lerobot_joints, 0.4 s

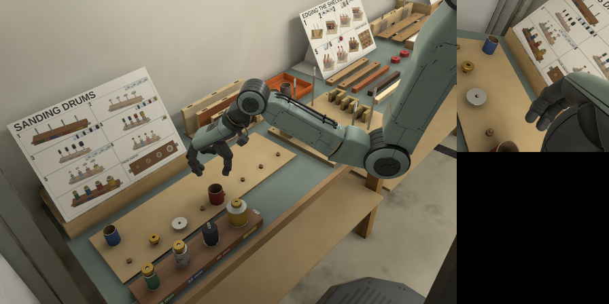R joints -32 5 115 1 -82 -2, 504 289 135, 1 0 -100, 83 56 1, 54, tips 20 20 148, 31 92 150, 8 93 150, -13 49 80. Torso joints 766. Base. Camera -126 736 815, 60 -49 -63, -68 -72 -9
{"j1.pos": -31.5, "j2.pos": 5.0, "j3.pos": 114.5, "j4.pos": 1.5, "j5.pos": -82.1, "j6.pos": -2.5, "grip.pos": 47, "thumb_x.pos": 19.6, "thumb_y.pos": 19.7, "thumb_z.pos": 148.4, "index_x.pos": 30.8, "index_y.pos": 92.3, "index_z.pos": 149.7, "middle_x.pos": 7.7, "middle_y.pos": 92.5, "middle_z.pos": 150.0, "ring_x.pos": -13.2, "ring_y.pos": 48.6, "ring_z.pos": 79.9, "t1.pos": 765.7, "forward.pos": 0.0, "left.pos": 0.0, "turn_left.pos": 0.0}

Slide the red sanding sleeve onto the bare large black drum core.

{"j1.pos": -31.3, "j2.pos": 2.9, "j3.pos": 109.8, "j4.pos": 1.9, "j5.pos": -74.9, "j6.pos": -2.7, "grip.pos": 46, "thumb_x.pos": 19.6, "thumb_y.pos": 19.7, "thumb_z.pos": 148.5, "index_x.pos": 30.8, "index_y.pos": 92.3, "index_z.pos": 149.7, "middle_x.pos": 7.7, "middle_y.pos": 92.5, "middle_z.pos": 149.9, "ring_x.pos": -13.2, "ring_y.pos": 48.6, "ring_z.pos": 80.0, "t1.pos": 765.8, "forward.pos": 0.0, "left.pos": 0.0, "turn_left.pos": 0.0}
